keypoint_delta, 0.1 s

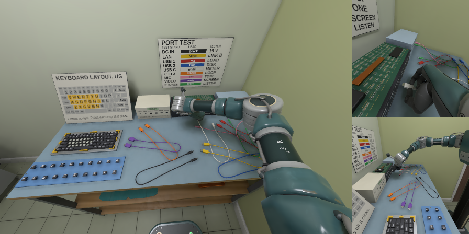R 129 526 535, 4 91 42, 100 -4 0, 1, tips 18 35 106, 18 58 108, 7 45 64, -10 43 57, -22 41 52. Base. Head -4 45. Camera 569, 0 71 70, 100 0 0

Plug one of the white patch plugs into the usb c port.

R500502506505500500496500500t501503499i501496498m500499501r500500500l501500500 B500500500
